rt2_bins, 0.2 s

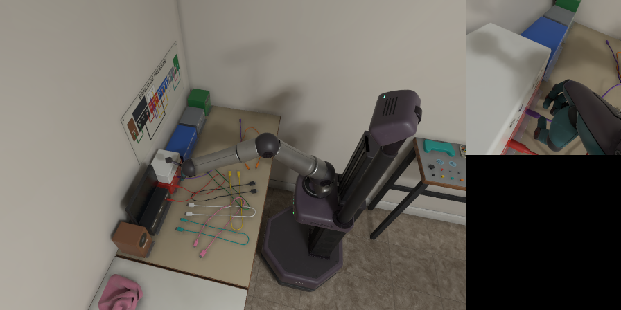R 719 72 46, 35 16 -93, 4 -99 -15, 7, tips 17 31 106, 18 63 108, 6 43 74, -10 41 63, -22 39 58. Base. Camera 287 805 1220, 14 -61 -78, -97 -23 0

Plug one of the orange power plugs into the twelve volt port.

0 112 119 130 126 129 157 229 128 127 128 128 128 128 128 128 128 128 128 129 128 128 128 128 128 128
